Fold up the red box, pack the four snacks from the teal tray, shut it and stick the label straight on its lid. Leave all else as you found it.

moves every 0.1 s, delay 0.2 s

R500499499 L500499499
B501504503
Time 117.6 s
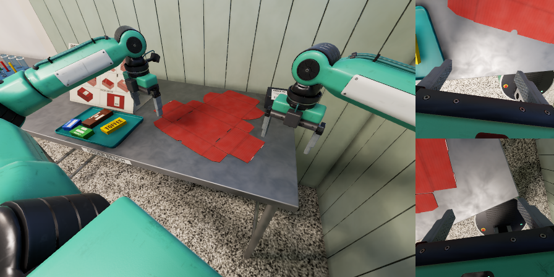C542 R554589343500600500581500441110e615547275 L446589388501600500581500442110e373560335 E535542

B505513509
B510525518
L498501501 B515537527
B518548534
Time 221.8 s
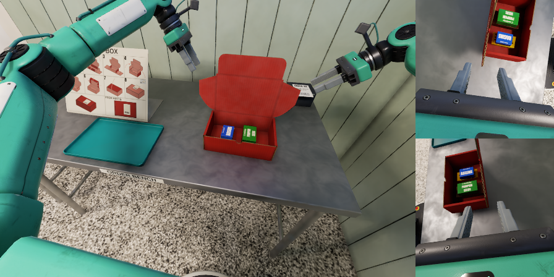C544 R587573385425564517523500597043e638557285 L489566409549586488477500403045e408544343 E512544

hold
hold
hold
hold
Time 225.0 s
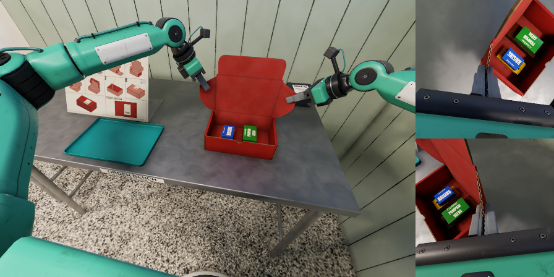C544 R569585385452563561579500562002e645548274 L499582401546586522542501409002e396545339 E512544

R491501496499529499500e489505519 L507501492500470501500
R491502496500531499500e484502525 L507502492501469500500
R490502495503531499500e477497530 L507502490503468499500
R490504493507530499500 L506504488507470497500
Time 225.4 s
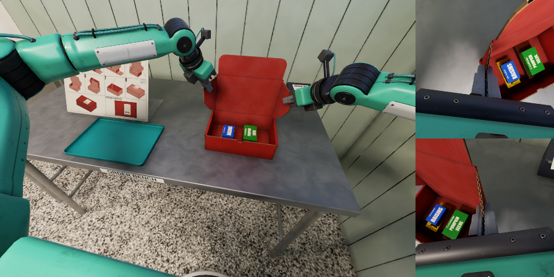C544 R566585383482563575597500523002e641547279 L502582398533586539576500435002e399537338 E512544

R490505491512527499500 L504506485511473495500
R491507488516521498500 L502509483515478494500
R492509487519516498500 L500511482517483493500
R494510486520509497500e489518515 L498513483519490493500
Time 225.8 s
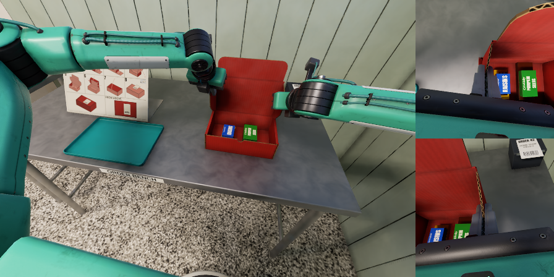C544 R562587380516552584598500481002e633549291 L504583392517578560596501472002e405532339 E512544

R496511486520504495500e493517510 L496514483520496494500
R497512486519501494500e495519507 L495515484519499495500
R498512487518501495500e494521507 L496514486518500496500
R498510490515501496500 L497512489514500496500
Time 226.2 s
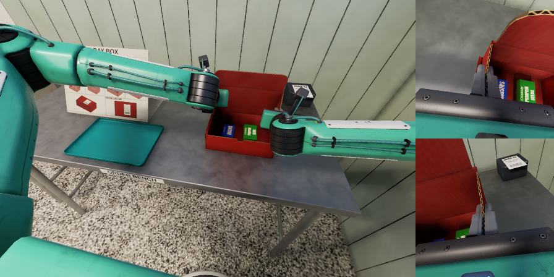C544 R559592374527524593596504471002e629558295 L504589385516555582598497483002e405538341 E512544

R499507493512501496500 L498510492511500497523e504514505
R499504496507501497500 L498506495506501499500e502505502
R500501498 L498502497502502501500e498502500
L498498496501502501500e496501499
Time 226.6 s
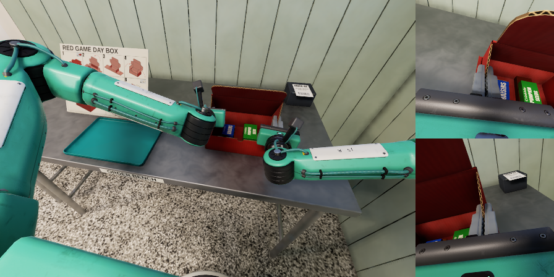C544 R559596370528503596596505472002e628563297 L503594382518536591598496482014e406543342 E512544

R499498499501500500500 L497496492500501501500e496499499
L496493484e497496498
L494489477e496493497
L488484469499503502500e486489492
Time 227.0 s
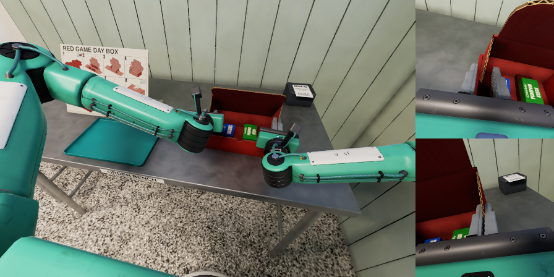C544 R559596370528503596596505472002e627563297 L502594379520536591598498480025e404542342 E512544

R500498499 L482479466497507505513e474481484
L475476477492514512500
L471476493488522519515
L471476502486526521500
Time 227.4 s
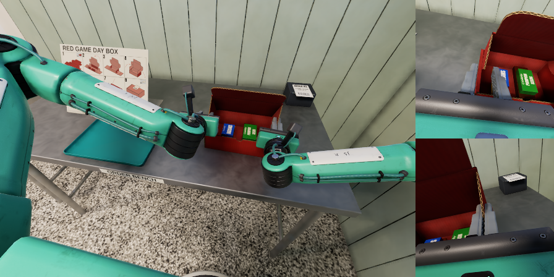C544 R558596370528503596596505472002e627563297 L496587367524540588596503472038e393534334 E512544

L476476504486527521504
L488475507487527521500
L500475509487527522500
L513476511486527522500
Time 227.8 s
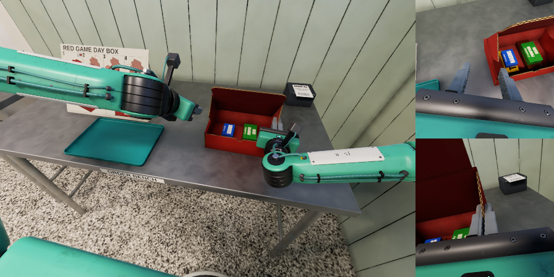C544 R559596371528503596596505472002e628563297 L485577368537565567576521438050e375525317 E512544

L522477512486528522500
L525477512486528522500
L525477512486527523500
L525476512486527522500
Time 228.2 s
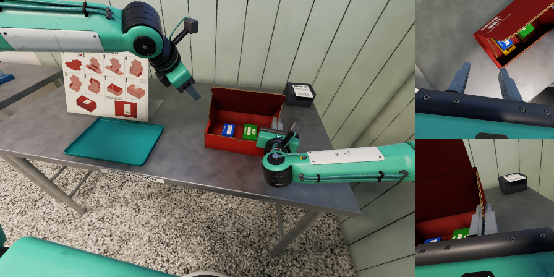C544 R559596371528503596596504472002e628563297 L491567374534587537537524410050e388515322 E512544

L526476512487527521500e571488524
L537480508488525520500e581490521
L551485503490521517500e590495517
L562496495494513511500e582501511
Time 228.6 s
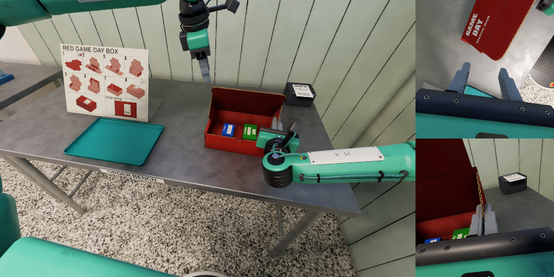C544 R559596370528503596596504472002e628563297 L502557379513599509494510401050e417510332 E512544

L563505488498505504500e567505505
L550507487e548505502
L534505491
L517502495501500499500
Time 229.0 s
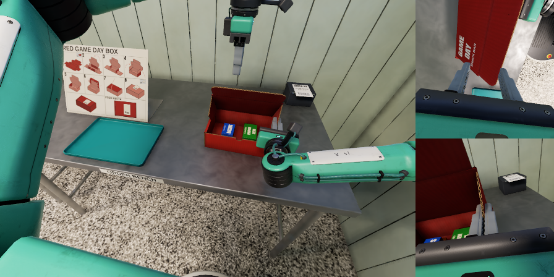C544 R558596370528503596596504472002e627563297 L527556376500600499477499403050e446510334 E512544

L505501498
hold
hold
hold
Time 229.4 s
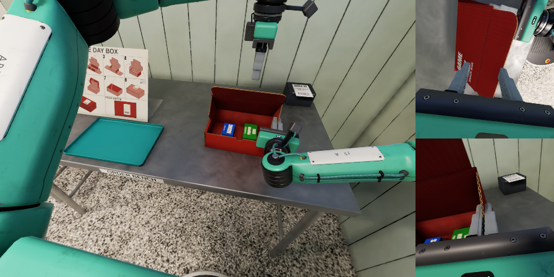C544 R558596370528503596596504472002e627563297 L534557374500600500477500403050e450511334 E512544

hold
hold
R499499500
L498500499
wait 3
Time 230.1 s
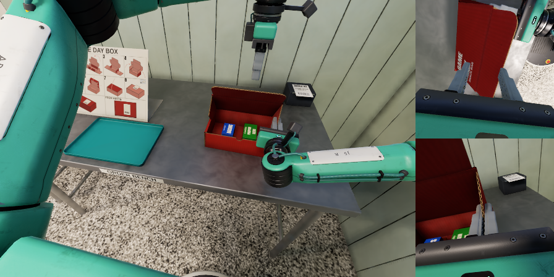C544 R558596371528503596596504472002e627563297 L534558374500600500477500403050e449511334 E512544

L500509502
L500518504501501500500
L500524503501502500500
L499523500e499509505
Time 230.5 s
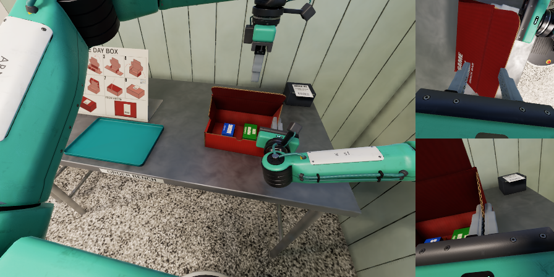C544 R558596371528503596596504472002e627563297 L534561375500600501476501403050e449513336 E512544

L498520496e498506503
L497515492
L497515491
L497517492
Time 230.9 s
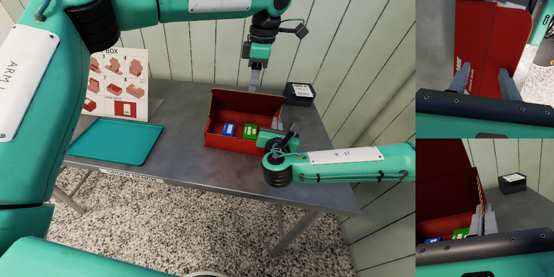C544 R559596371528502596596504472002e627563297 L533570374500600501475501403050e448515337 E512544

L498520495
L498521497
L499521500
L500520503503500499500e501506503
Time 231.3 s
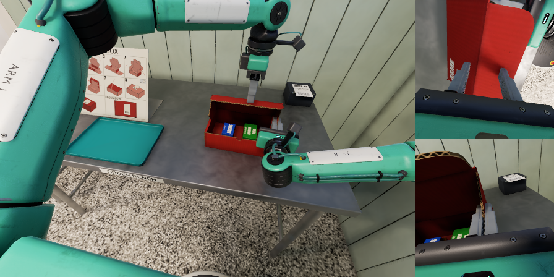C544 R559596371528503596596504472002e627563297 L533576372500600500475500403050e446517338 E512544

L501519506506500498500
L502517508508500498500
L502515510503500499500
L502515510498500501500
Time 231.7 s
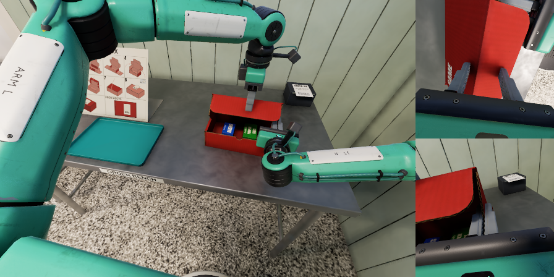C544 R559596371529503596596504471002e627563297 L534584375502600507475507403050e445519339 E512544

L501511507
L500505502499500500504
L498497496498499500500
L497492491495499501500
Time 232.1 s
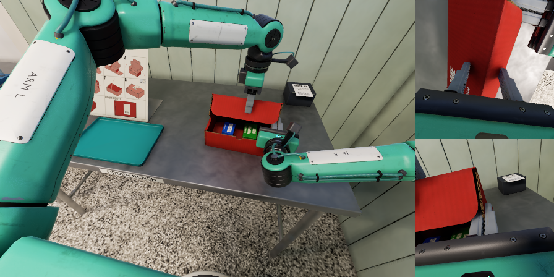C544 R559596371529502596596504471002e627563297 L534586377501600503474503403052e447522340 E512544

L497486490493500502500
R499498499501500500520 L497485491492500502497
R501499503501499499500 L498486494e505498499
R501500505501499498500 L499489496e504496498
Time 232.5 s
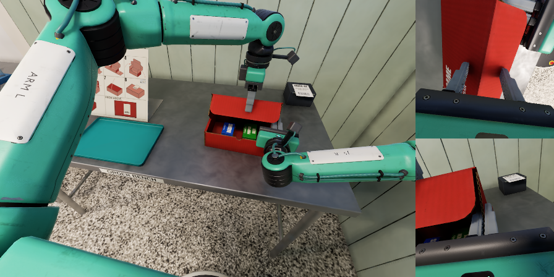C544 R558595371529503596596504471015e627563297 L533582373498600494475494403052e448522340 E512544

R501500502500499498500
R499499495
R496499484 L499499499
R494499473e500502500
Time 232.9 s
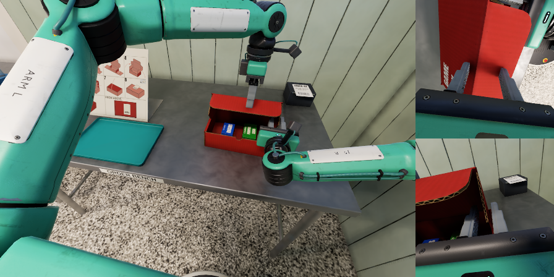C544 R559595371527502596596502473022e627562297 L533580373498600492475492403052e448520340 E512544

R495498464499500501500e502500498 L499499499500500500503
R500497461495499503490 L499499499500500500503
R523496473484497508500
R546495488474495513487e557475431
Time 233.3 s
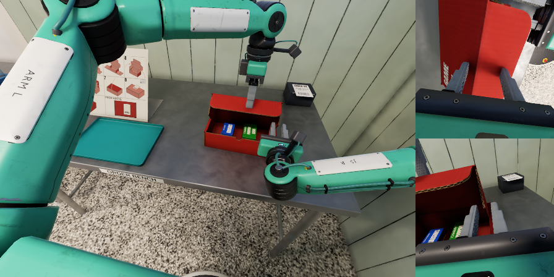C544 R557595358526505596596503474013e630563295 L533580373498600492475492403055e449520339 E512544

R555494498469493517500e557467416
R549495503468492518500e540471424
R536498515469492517500e520476452
R523503527470493517500e504482485
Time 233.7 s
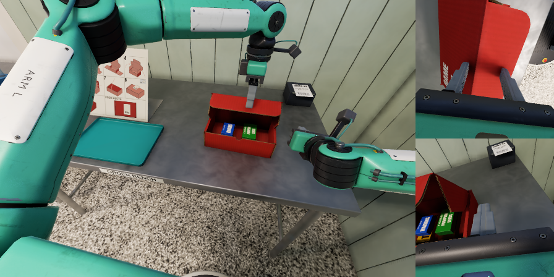C544 R577594356512548587597514479000e650552265 L533580373498600492475492403055e448520340 E512544

R512507541470493517500e492494516
R504510549470493517500e482502539
R500511549471493517500
R500509546473493515500
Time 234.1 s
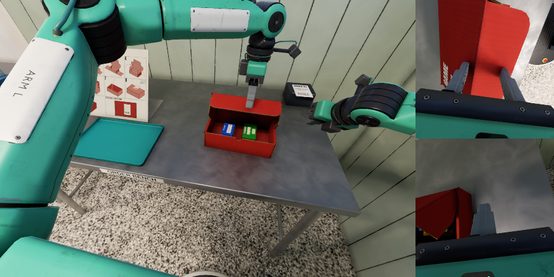C544 R585597372488580559593529480000e648548267 L533580373498600492475492403055e448521340 E512544

R499507542475493514500
R496506536479494512500
R493506532482496510500
R493506530483496509500
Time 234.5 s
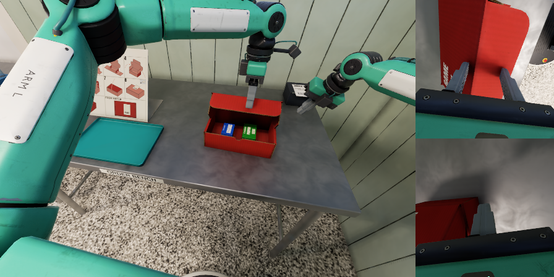C544 R584600390465590525588541476000e634552289 L533580373498600492475492403055e448520339 E512544

R479509528484496508500
R455515527486497507500e424515551
R436519521490498505500e426513541
R429520512
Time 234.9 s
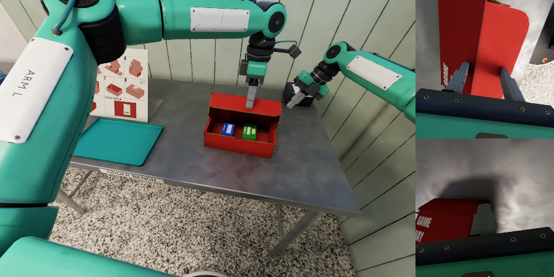C544 R571606404451587498584546471000e610558309 L533580372498600492475492403055e448520339 E512544

R439516505
R454511501
R473507500
R488503500
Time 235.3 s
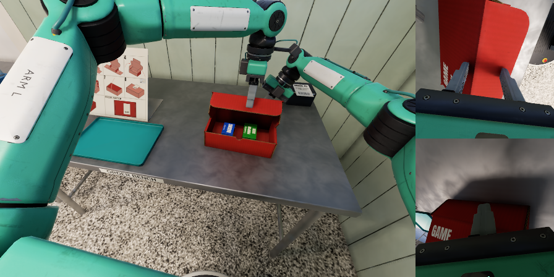C544 R550612407451587497584546470000e594561317 L533579372498600492475492403055e449520339 E512544

hold
hold
hold
hold
R500499498
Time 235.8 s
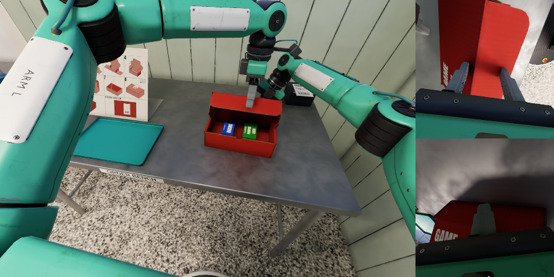C544 R547613407451587497583546470000e593562317 L533579372498600492475492403055e448520339 E512544

R501499497 L500500499
hold
hold
hold
R496500491 L497508494503500499500
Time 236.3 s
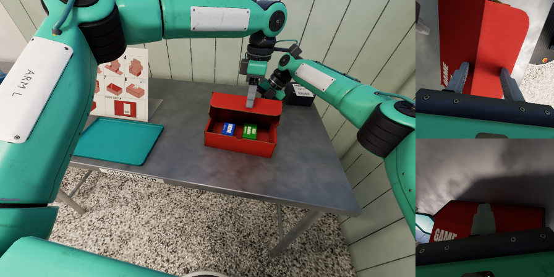C544 R547613407451587497583546470000e594562317 L533579372498600492475492403055e449520339 E512544

R493502484500501500500 L494516490508501498500
R494501483 L493522489515501496500
R496500487 L496523492519500495500e483489496
R497499493 L498522497516500496500e491492497
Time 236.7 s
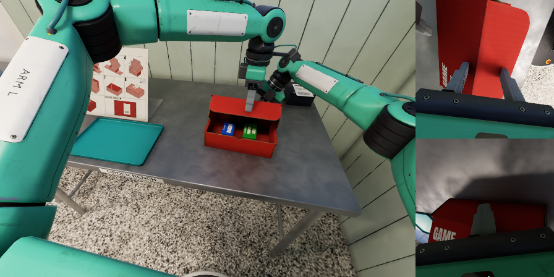C544 R546613403451587497583546469000e600562315 L532584370500600500474500403055e443519339 E512544

L500518504511500497500e499498500
L501516509504500499500
L502515511499500501500
L502514510496500501500
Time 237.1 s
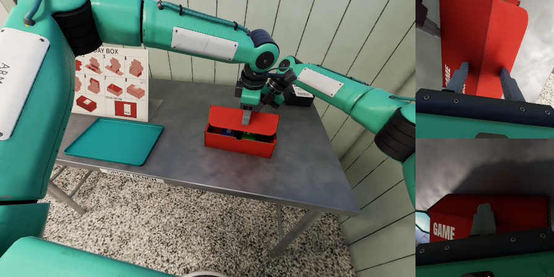C544 R545614401451587498583546469000e601562314 L532592370506598521475521406055e441517339 E512544

L502513509496500501500
L501512507
L500512504502500500500
L499512500509499498497
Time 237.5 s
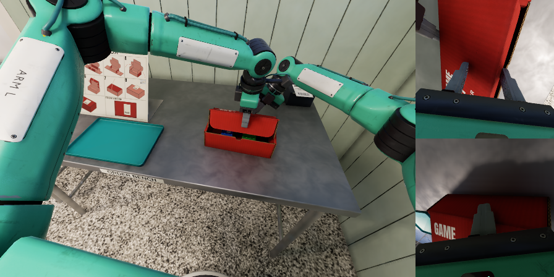C544 R545614401451587498583546469000e601562314 L533598373504599515474516405056e443522341 E512544

L498512496514499497500e498490495
L497510493516500496500e499486493
L497506490516500496511e500485492
L496502485512500497500e500487493
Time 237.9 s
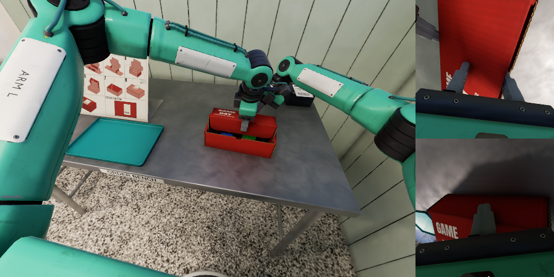C544 R545614401451587498583546469000e601562314 L532602373508595530476531408054e442518339 E512544

L495500482508500498521e500489494
L496502485504500499500
R500499499 L497505490
L498509494
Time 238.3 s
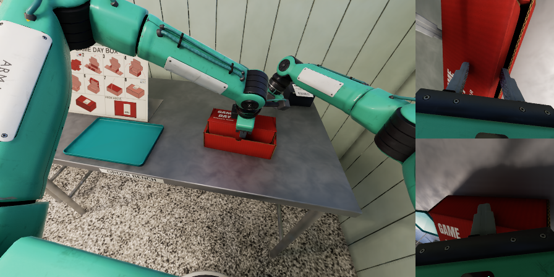C544 R545614401451587497583546469000e601562314 L531603367512588545477547415058e441512336 E512544

L498513495
L499515495
R500497500 L499515496
R503489505 L499513497
